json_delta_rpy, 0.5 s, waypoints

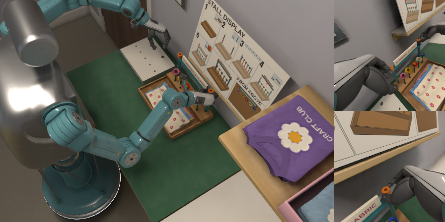R 663 -254 210, 69 42 -59, 52 -85 0, 9, tips 14 30 124, 15 63 125, 7 45 63. L 587 48 258, -12 -32 -94, -94 35 0, 30, tips 15 -24 124, 21 -69 125, 4 -69 125. Base. Camera 61 -820 1399, 28 42 -86, 85 -53 2

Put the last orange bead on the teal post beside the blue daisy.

{"right": {"position": {"x": 0.0, "y": 0.0, "z": -8.9}, "grip": 0.00, "thumb": {"thumb_x": 0.6, "thumb_y": 7.9, "thumb_z": -2.0}, "index": {"index_x": 1.1, "index_y": -8.3, "index_z": -2.5}, "middle": {"middle_x": 0.0, "middle_y": 0.0, "middle_z": -0.1}}, "left": {"thumb": {"thumb_x": 0.3, "thumb_y": -0.4, "thumb_z": 0.0}, "index": {"index_x": -0.1, "index_y": 0.7, "index_z": 0.0}, "middle": {"middle_x": 0.0, "middle_y": -0.1, "middle_z": 0.0}}, "base": {"forward": 0.0, "left": 0.1, "turn_left": 0.0}}
